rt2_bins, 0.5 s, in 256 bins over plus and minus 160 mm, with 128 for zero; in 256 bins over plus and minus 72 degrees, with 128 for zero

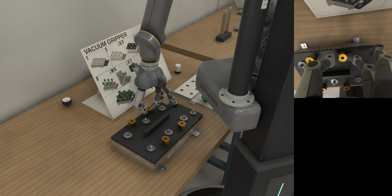R 249 299 878, 0 0 -100, 44 -90 0, 19, tips 0 -23 174, 30 95 177, 0 19 177, -30 94 176. Base. Camera -579 556 1510, 79 -24 -56, -28 -96 0

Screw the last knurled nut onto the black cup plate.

0 128 128 131 128 128 128 209 128 98 141 128 128 128 128 171 153 128 128 128 128 128 128
